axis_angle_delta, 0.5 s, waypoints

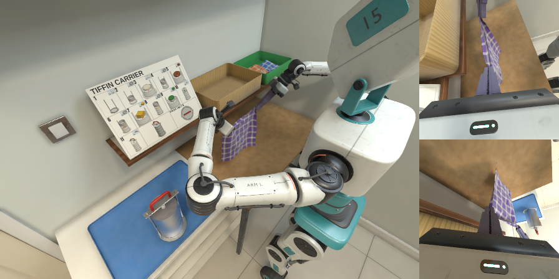R 489 -149 300, 39 48 -78, -70 70 9, 2. L 487 98 301, 18 -65 -74, -97 0 -24, 2. Base. Camera 30 641 900, 54 -49 -69, -70 -71 -5

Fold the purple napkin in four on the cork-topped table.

right position: 1.4 0.0 -3.6; rotation: 0.00 -0.32 0.95 0.2; gripper: 0.3
left position: 0.8 0.0 -3.8; rotation: 0.65 0.75 0.12 0.5; gripper: 0.3
base: -0.1 0.0 0.0
